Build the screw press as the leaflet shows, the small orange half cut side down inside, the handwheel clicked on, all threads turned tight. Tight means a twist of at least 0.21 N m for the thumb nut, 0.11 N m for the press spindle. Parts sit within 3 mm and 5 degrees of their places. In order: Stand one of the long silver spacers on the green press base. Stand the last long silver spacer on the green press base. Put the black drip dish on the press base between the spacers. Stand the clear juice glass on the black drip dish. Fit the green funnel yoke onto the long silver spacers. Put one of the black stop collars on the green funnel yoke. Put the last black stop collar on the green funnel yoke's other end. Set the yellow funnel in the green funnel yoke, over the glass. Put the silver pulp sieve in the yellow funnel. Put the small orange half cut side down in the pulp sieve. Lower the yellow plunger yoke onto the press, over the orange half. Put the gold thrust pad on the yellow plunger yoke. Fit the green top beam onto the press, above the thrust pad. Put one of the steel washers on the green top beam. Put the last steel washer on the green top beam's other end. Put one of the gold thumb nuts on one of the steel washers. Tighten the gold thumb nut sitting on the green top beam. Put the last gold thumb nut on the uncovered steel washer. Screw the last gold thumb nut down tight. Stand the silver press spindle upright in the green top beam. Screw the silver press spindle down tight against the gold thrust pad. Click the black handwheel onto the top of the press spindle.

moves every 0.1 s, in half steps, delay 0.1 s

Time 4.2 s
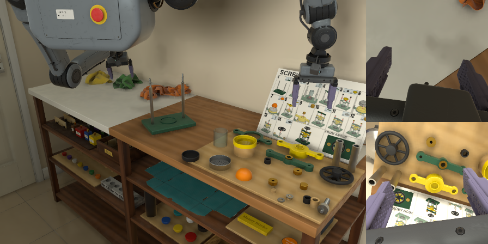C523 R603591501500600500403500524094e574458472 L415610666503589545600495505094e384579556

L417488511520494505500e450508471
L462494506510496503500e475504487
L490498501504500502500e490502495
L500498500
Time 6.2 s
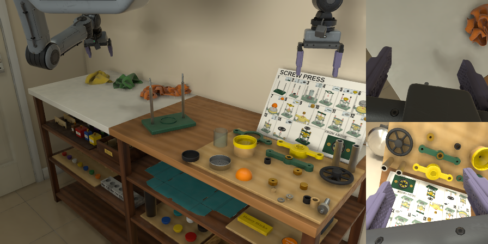C523 R603563501500600500403500524094e573430472 L400581668498583556600497507094e377554552

R500478500e506476500 L500478500e500466498
Re504488500
hold
hold
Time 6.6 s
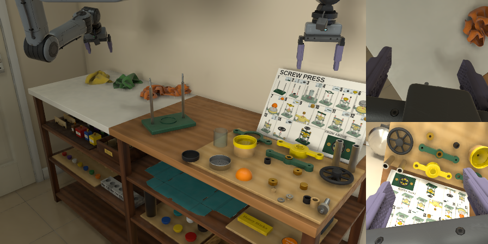C523 R603561501500600500403500524094e574427472 L400578668498583556600498507094e377550552

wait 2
R500500500
R500504498
R502514494498498498500e506514492
R505528490498494498500e511530485
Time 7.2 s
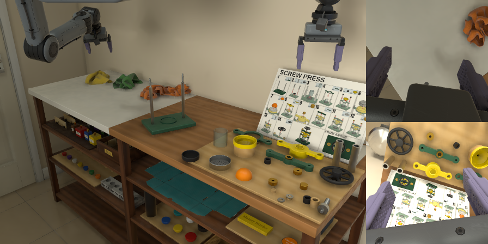C523 R604561501500600500403500524094e574428471 L400578668498583556600497507094e377550552

R503542488496490498500e515542477
R501554486494486496500e521556479
R497566490492482496500e523568481
R492576494490476495500e525580487
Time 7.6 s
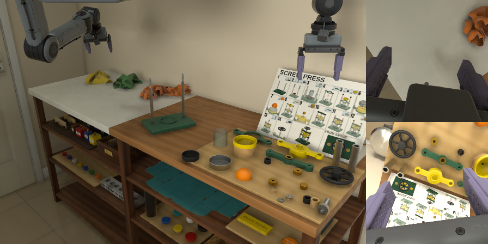C523 R604572498503600497401503515094e579441467 L400578668498583556600497507094e377550552

R488580501488468495500e526592497
R485582513484462495500e526598507
R482580527482456495500e525600525
R482572541480450495500e522594539
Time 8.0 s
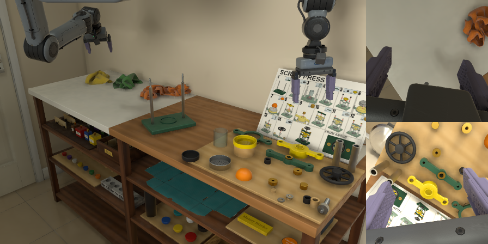C523 R601590500508599488401506489094e584462469 L400578668498583556600497507094e377550552

R485562551478444495500
R490550566478440493500
R498534576479438489500e510568573
R505518582479438487500e503556582
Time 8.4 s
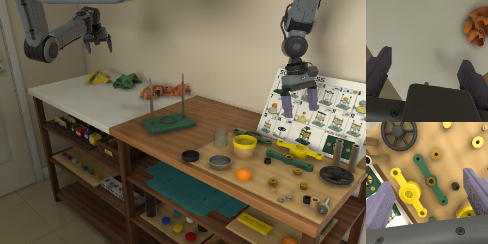C523 R598602512520596478415506447094e587479482 L400578668498583556600498507094e377550552

R515502593479436483500e501542588
R515494589481442483500e497530582
R518484579483452483500e496518568
R518480569485460485500e492514562
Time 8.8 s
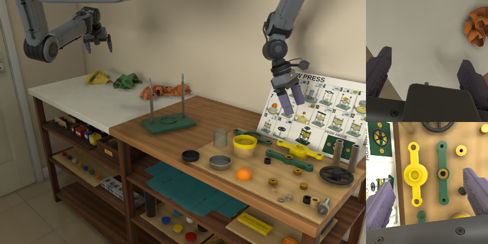C523 R601602531541589478447503415094e587486499 L400578668498583556600498507094e377550552

R513482557489470487500e493508548
R510486539493480490500e496502532
R505492520496488494500
R502496506
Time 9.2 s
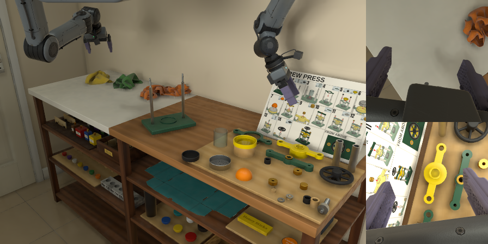C523 R604599542553583481466500406094e586487507 L400578668498583556600498507094e377550552

hold
R500500500
hold
R502496498
R506484496500494500500
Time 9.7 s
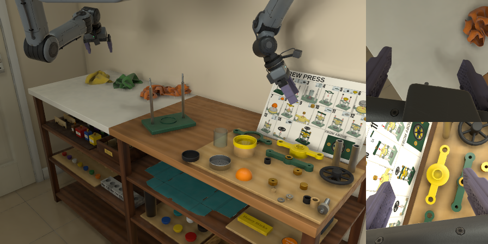C523 R604598542553583482467500406094e586487507 L400578668498583556600498507094e377550552

R517472489500488500500
R536470472500480500500
R551480457500472502500
R559500449500466502500
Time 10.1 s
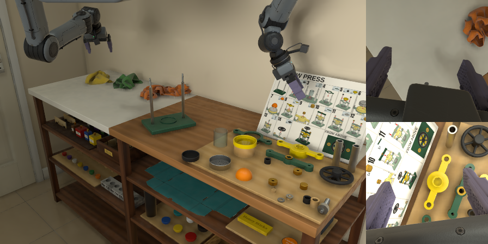C523 R611593537555583489481500402094e588481493 L400578668498583556600497507094e377550552

R559518451500464500460
R555530453502464500460
R551538457502464500460
R548542459502464500500
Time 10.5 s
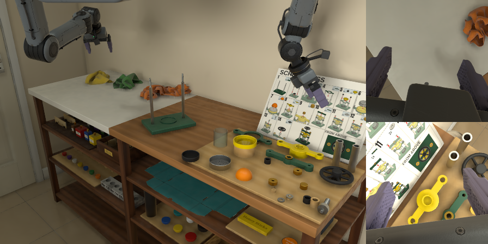C523 R623599527555583504508500400094e587477479 L400578668498583556600497507094e377550552

R548548461502462500500
R548552461502462500460
R546556463500464500469
R542560466500466500500
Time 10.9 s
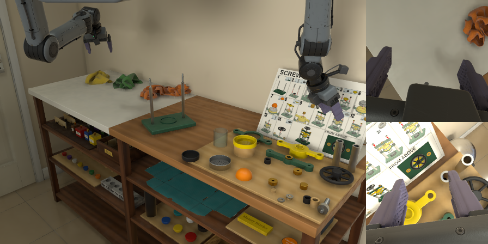C523 R634610518552583519534500406054e587480480 L400578668498583556600497507094e377550552

R532560474502470500500
R517550483502478500500
R506536492500486500500e493538514
R502518498
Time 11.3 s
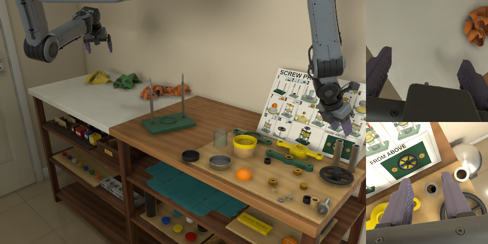C523 R639620515548583528550500414040e586490485 L400578668498583556600498507094e377550552

hold
hold
hold
R502512500
R502524500500498500500
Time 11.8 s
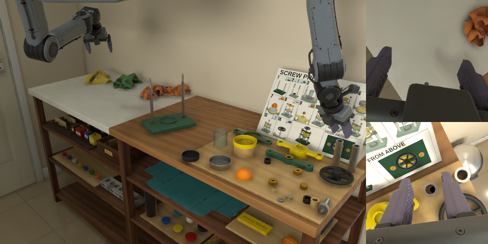C523 R639621514548583528550500414040e585491486 L400578668498583556600497507094e377550552

R500528500
R500528498
R500526500
R500522500
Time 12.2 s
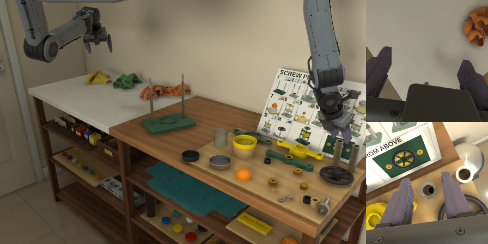C523 R639627514548583529551500414040e583498489 L400578668498583556600497507094e377550552

R500512500
R500504500
hold
R500500500500500500460
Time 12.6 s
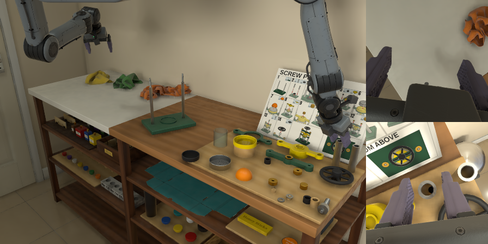C523 R639630514548583529551500414040e583500490 L400578668498583556600497507094e377550552

hold
R500500500
hold
hold
hold
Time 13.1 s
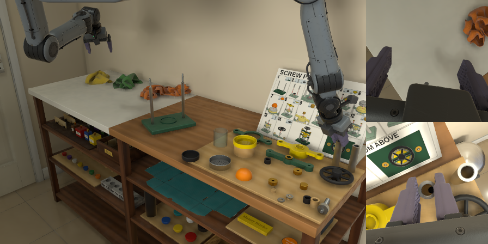C523 R639630514548583529551500414023e583500490 L400578668498583556600497507094e377550552

hold
hold
R500474500
R498450502
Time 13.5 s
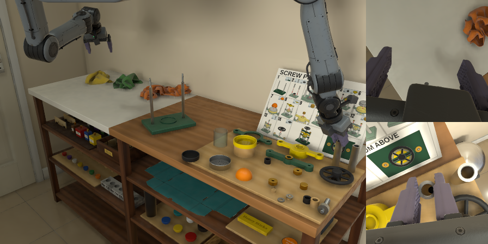C523 R639629514548583529551500414022e584497489 L400578668498583556600498507094e377550552

R483442511500494500500
R459446522500486500500
R434448532500480500500
R421448542500476500500
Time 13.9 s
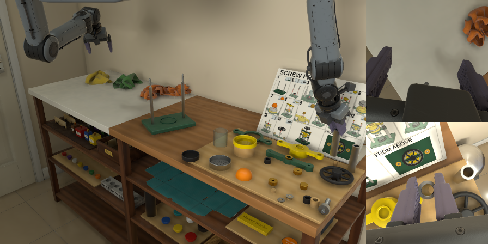C523 R633617517546583532557500418022e586484481 L400578668498583556600497507094e377550552

R413450547500474500500
R411452549500474502500
R409456549502472502500
R409456551502470500500
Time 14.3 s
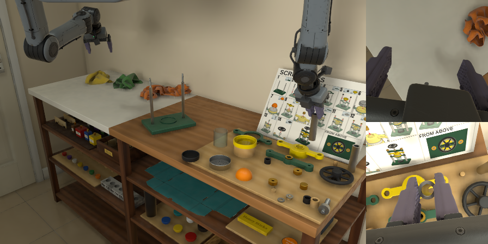C523 R614606528539583540572500430022e586475474 L400578668498583556600497507094e377550552

R409458551500470500500
R409458551500470500500
R409458553500470502500e495486486
R409458553502470502500e499494488
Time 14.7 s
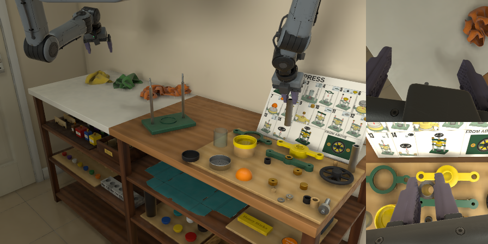C523 R593596539529583547586499449022e585471470 L400578668498583556600497507094e377550552

R409460553502468500500e500498494
R409460553500468500500e500498500
R409462555500468500500e502502506
R409462555500468502500e503506510
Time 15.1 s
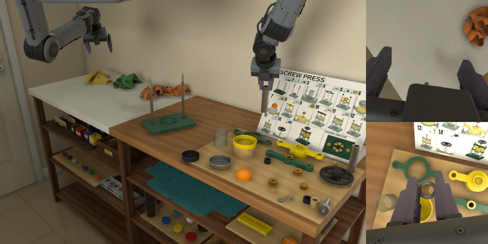C523 R573587551517583553596500470022e585470470 L400578668498583556600498507094e377550552

R409462555500468502500
R409462555500468500500
R407466555500468500500
R407468555500468500500
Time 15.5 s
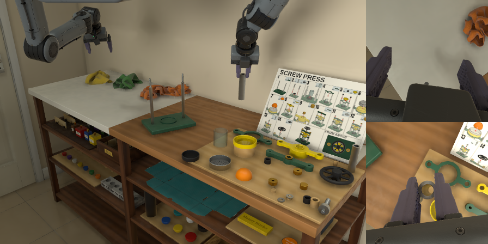C523 R553579562503583556600500495022e586474475 L400578668498583556600498507094e377550552

R407470555500468500500
R407470555500468502500
R405474555500468502500
R403476555500468500500e501530588
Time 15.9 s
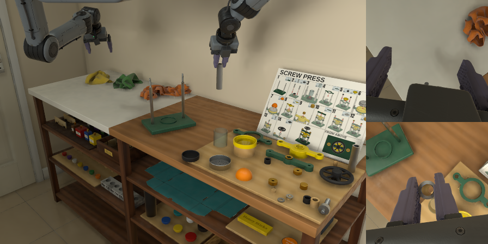C523 R532572575489583555598500519022e588481489 L400578668498583556600498507094e377550552

R403480553500470500500e494526598
R405482553500470500500
R401486550500470500500
R399490548500472500500
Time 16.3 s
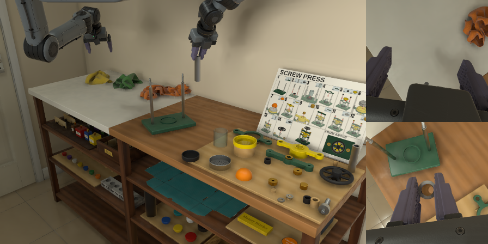C523 R510568586477583551591500542022e585487511 L400578668498583556600498507094e377550552

R399492548500472500500
R401494546500472500500e456516604
R399498544500474502500e448512601
R399502544500476502500
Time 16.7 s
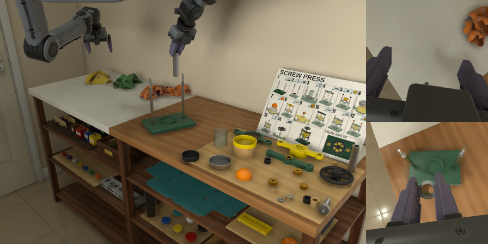C523 R488567597466583545580500560022e575491534 L400578668498583556600498507094e377550552

R403504543500478500500
R414506537500482500500
R434508526500490500500
R459510518
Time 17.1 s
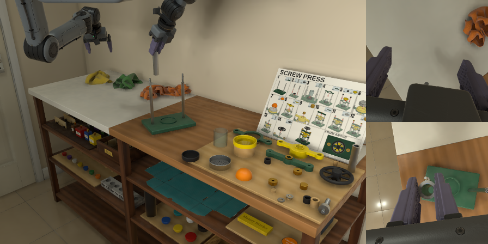C523 R468568605460583539570500572022e562495550 L400578668498583556600498507094e377550552

R481506509
R496502502
hold
hold
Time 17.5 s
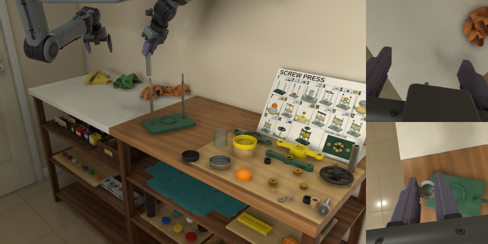C523 R464569607460583539570500572022e560496552 L400578668498583556600498507094e377550552

R502510500
R504520500
R502522500
R500522500
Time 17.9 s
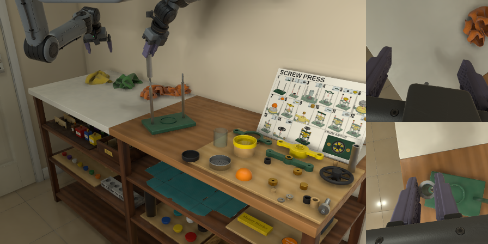C523 R464572607460583539570500572022e560497551 L400578668498583556600497507094e377550552

R500534500
R500546500
R500540500
R500528498
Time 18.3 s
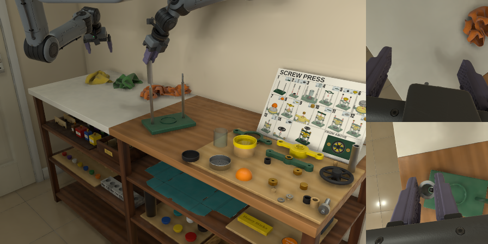C523 R464580607460583538570500572022e559502550 L400578668498583556600498507094e377550552

R502526500
R502534500
R500548500
R500562500
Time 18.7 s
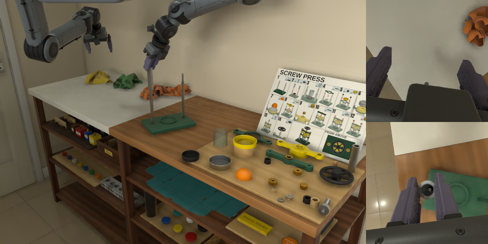C523 R464587607460583539570500572022e557506549 L400578668498583556600498507094e377550552

R500568500
R500568500e480526499
R500570500
R500570500
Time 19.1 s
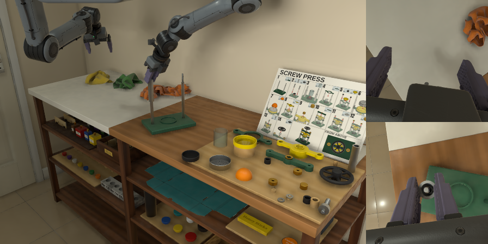C523 R464603607460583539570500572022e553512549 L400578668498583556600498507094e377550552

R500570498
R500568498
R500566500
R500560500
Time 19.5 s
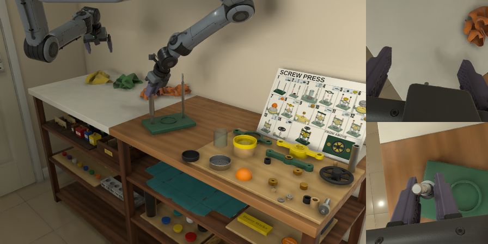C523 R464618607460583539570500572022e547520548 L400578668498583556600498507094e377550552

R500544500
R500526498
R500510500
hold
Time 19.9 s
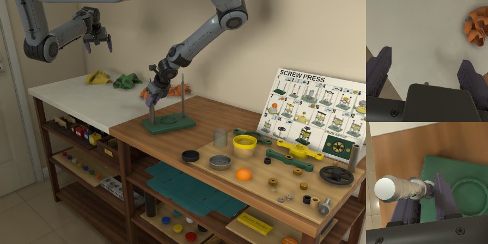C523 R464627607460583539570500572022e543523547 L400578668498583556600498507094e377550552

hold
R502500500500500500514
hold
hold
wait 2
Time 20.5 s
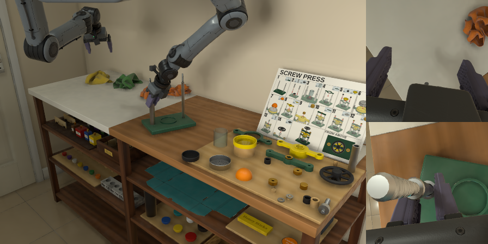C523 R464627607460583539570500572029e543523547 L400578668498583556600497507094e377550552

hold
hold
hold
R498484500
R502470498
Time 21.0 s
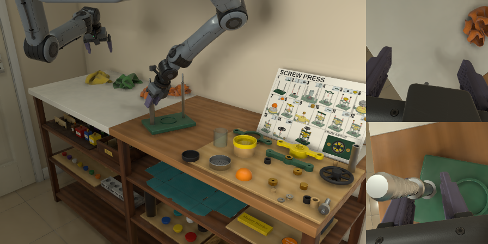C523 R464625607460583539570500572036e544522547 L400578668498583556600498507094e377550552

R515470487
R530478470
R551482449
R568484438500500500504
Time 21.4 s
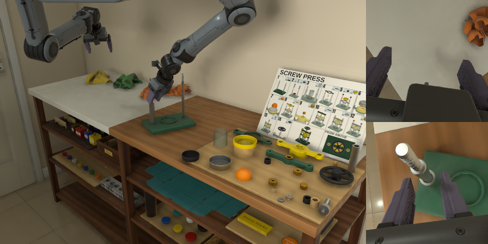C523 R471620601460583539570500572036e553518543 L400578668498583556600497507094e377550552

R576486430500502500500
R576488428500506500500
R580490430500514500500
R582490433500522500500
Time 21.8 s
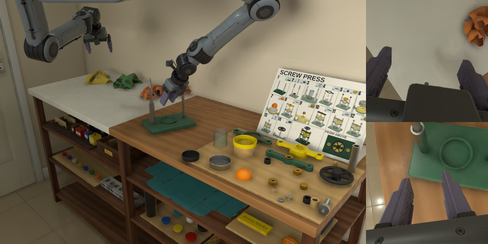C523 R488617585463583541574500568040e568513528 L400578668498583556600497507094e377550552

R584490435500526500500e550470427
R586492437500526500500
R590492441500528500500
R590492441500528500500
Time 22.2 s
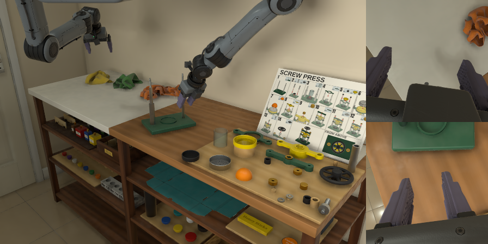C523 R507615571472583548586500551040e578506511 L400578668498583556600497507094e377550552

R591494443500530500500
R595494445500532500500
R597494449502532500500
R599494454502532500500
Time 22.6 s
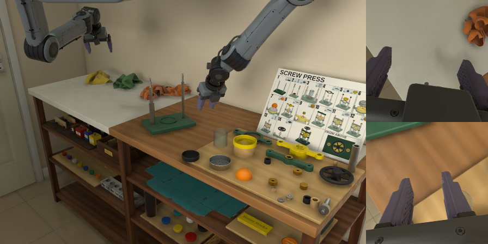C523 R528613559484583553595500530040e584498496 L400578668498583556600497507094e377550552

R601494456500532500500
R603496458500532500500
R602498460500532500500
R604498462500534500500
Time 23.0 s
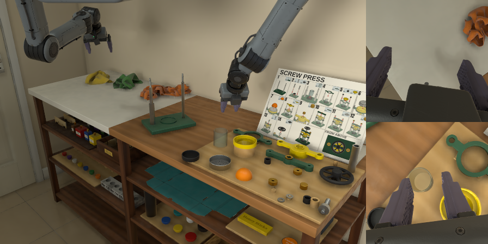C523 R551612550497583556600500505040e586490486 L400578668498583556600497507094e377550552

R604498464500534500500
R606500464500534498500
R604502462500532498500
R604504462500532500500
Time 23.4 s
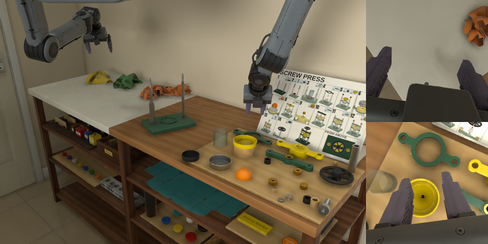C523 R574612541511583555598500480040e586485480 L400578668498583556600497507094e377550552

R604504460500532500500
R602504460500532500500
R603506458500530500500
R601508456500530500500
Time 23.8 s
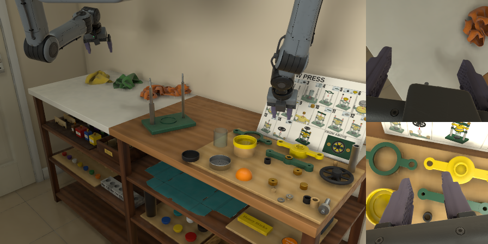C523 R597613533524583551590500457040e586482478 L400578668498583556600497507094e377550552

R599508452500530500500
R599510452500528498500
R597510449498526498500
R595512449498524500500e499512510
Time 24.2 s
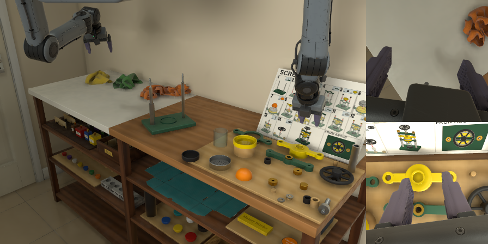C523 R619615522534583544579500439040e586483478 L400578668498583556600497507094e377550552

R597512447500520500500e499522516
R595512449500514498500e497530518
R587514449
R577516454500502500500
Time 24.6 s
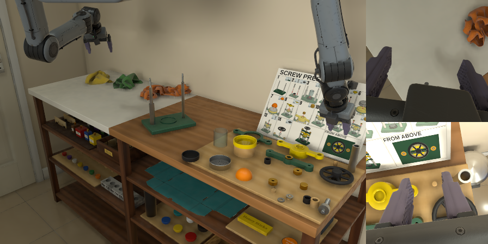C523 R640618511539583540572500431040e585490482 L400578668498583556600497507094e377550552

R556516465
R535512478
R519508489
hold
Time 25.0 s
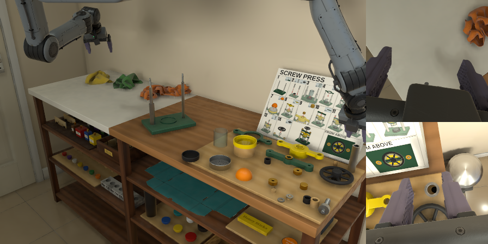C523 R649621505538583540572500431040e583499483 L400578668498583556600498507094e377550552

hold
hold
R500510500
R500522500
R498530500
